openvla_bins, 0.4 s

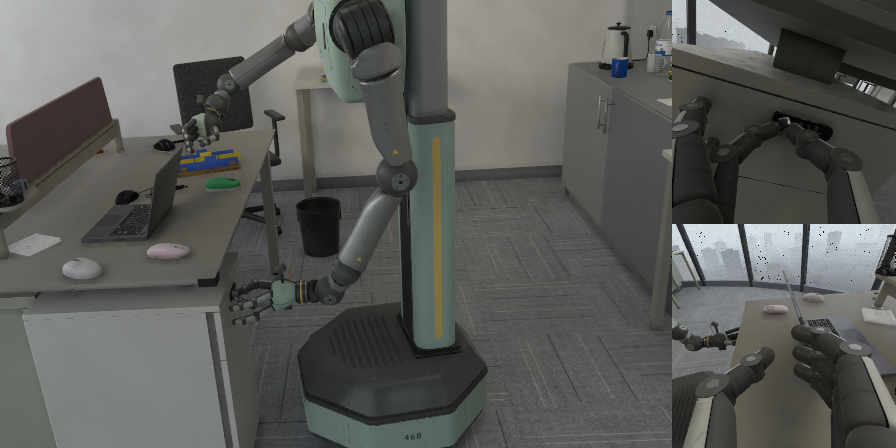R -414 -241 2074, -12 60 -79, -99 -3 13, 18, tips 0 -19 145, 23 17 146, 0 17 146, -23 17 146. L -248 183 1800, -100 5 3, 0 -56 83, 4, tips 0 10 144, 23 -79 145, 0 -12 146, -23 -77 145. Base. Camera 912, -6 -92 -38

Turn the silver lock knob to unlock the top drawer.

128 128 128 128 128 128 37 128 128 128 128 128 128 128 128 128 128 128 128 128 128 128 176 125 126 0 128 128 128 128 128 128 128 128 128 128 128 128 128 128 128
